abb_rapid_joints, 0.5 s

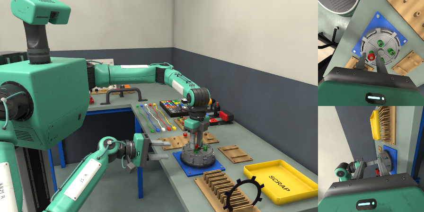R joints 34 31 -63 130 -15 -56 146, 535 4 147, 85 50 -16, -14 -8 -99, 40. L joints 88 35 -92 93 88 -87 -155, 627 160 103, 0 0 -100, 54 84 0, 31. Torso joints 638. Base. Camera 714 -749 585, -25 91 -33, 97 26 0
T_ROB_R: MoveAbsJ [33.6,30.9,-62.6,130.3,-14.6,-56.5,146.3], vmax, fine, tool0;
T_ROB_R: g_MoveTo 40.5;
T_ROB_L: MoveAbsJ [88.1,34.7,-92.3,92.6,88.1,-86.7,-154.7], vmax, fine, tool0;
T_ROB_L: g_MoveTo 30.8;
Set_torso [637.9];
Set_base [0.0,0.0,0.0];

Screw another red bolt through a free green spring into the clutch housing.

T_ROB_L: MoveAbsJ [90.0,35.9,-90.8,93.2,89.8,-89.2,-149.8], vmax, fine, tool0;
T_ROB_L: g_MoveTo 35.8;
Set_base [-0.1,-0.1,0.0];
